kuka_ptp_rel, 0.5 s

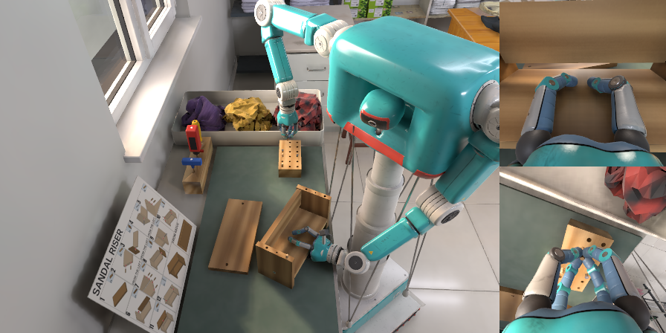R joints 1 95 -76 135 23 -42 -41, 83 -431 104, -1 0 -100, -43 91 1, 3, tips 0 -9 123, 8 0 123, 0 7 123, -8 0 123. L joints 4 -10 -9 53 -80 54 -173, 377 -41 58, 42 -91 -6, -63 -34 70, 19, tips 0 18 122, 19 0 123, 0 -14 122, -13 0 122. Torso joints 632. Base. Camera 870 534 1090, -38 -63 -68, -82 57 -7

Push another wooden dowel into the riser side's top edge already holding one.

R: PTP_REL {A1 19.01, A2 -3.56, A3 7.74, A4 -2.97, A5 35.88, A6 -10.96, A7 -2.40}
R: GRIP(0.0)
L: PTP_REL {A1 -0.05, A2 0.01, A3 -0.03, A4 0.08, A5 -0.02, A6 0.00, A7 0.02}
L: GRIP(3.7)
L: SET_thumb({thumb_x 0.0, thumb_y 0.0, thumb_z 0.1})
